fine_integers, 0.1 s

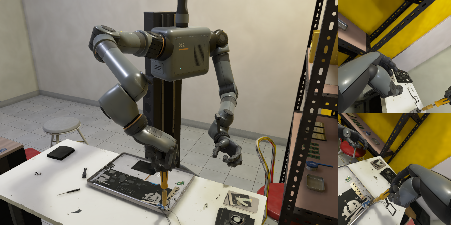R 588 -510 172, 3 4 -100, 73 68 5, 6, tips 17 30 123, 25 62 124, 6 45 63, -14 43 56. L 561 -226 81, 32 -95 -4, -94 -32 9, 40, tips 16 -18 123, 26 -75 124, 6 -75 124, -13 -40 67. Camera 1070 -865 582, -73 57 -38, 61 79 1
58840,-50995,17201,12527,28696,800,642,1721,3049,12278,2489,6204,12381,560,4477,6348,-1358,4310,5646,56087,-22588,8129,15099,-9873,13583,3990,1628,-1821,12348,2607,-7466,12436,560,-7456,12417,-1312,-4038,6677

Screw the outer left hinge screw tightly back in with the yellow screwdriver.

58909,-51095,17276,12527,28696,800,0,2109,4555,11791,2383,4750,11795,560,4485,6349,-1350,4319,5648,56074,-22589,8143,15096,-9874,13585,4031,1640,-1821,12349,2559,-7465,12437,560,-7402,12414,-1332,-4057,6614
